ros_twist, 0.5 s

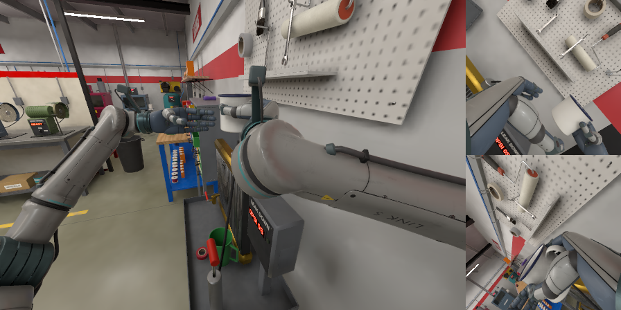R 526 77 778, 67 74 9, 74 -67 5, 74, tips 15 7 122, 21 97 121, 4 95 123, -13 95 119, -28 90 104. L 561 192 741, -33 -94 0, -94 33 1, 93, tips 15 9 122, 21 -104 119, 4 -105 123, -13 -106 120, -28 -102 98. Head 11 23. Camera 141 17 821, 90 18 -39, 19 -98 0

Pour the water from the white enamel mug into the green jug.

right_twist: {linear: {x: -0.009, y: 0.036, z: -0.041}, angular: {x: 0.00, y: 0.00, z: 0.16}}
right_gripper: {position: 0.060}
right_thumb: {thumb_x: 0.000, thumb_y: 0.000, thumb_z: 0.000}
right_index: {index_x: 0.000, index_y: 0.000, index_z: 0.000}
right_middle: {middle_x: 0.000, middle_y: 0.000, middle_z: 0.000}
right_ring: {ring_x: 0.000, ring_y: 0.000, ring_z: 0.000}
right_little: {little_x: 0.000, little_y: 0.000, little_z: 0.000}
left_twist: {linear: {x: 0.000, y: 0.000, z: 0.000}, angular: {x: 0.00, y: 0.00, z: 0.00}}
left_gripper: {position: 0.093}
left_thumb: {thumb_x: 0.000, thumb_y: 0.000, thumb_z: 0.000}
left_index: {index_x: 0.000, index_y: 0.000, index_z: 0.000}
left_middle: {middle_x: 0.000, middle_y: 0.000, middle_z: 0.000}
left_ring: {ring_x: 0.000, ring_y: 0.000, ring_z: 0.000}
left_little: {little_x: 0.000, little_y: 0.000, little_z: 0.000}
head: {pan: 0.00, tilt: 0.00}
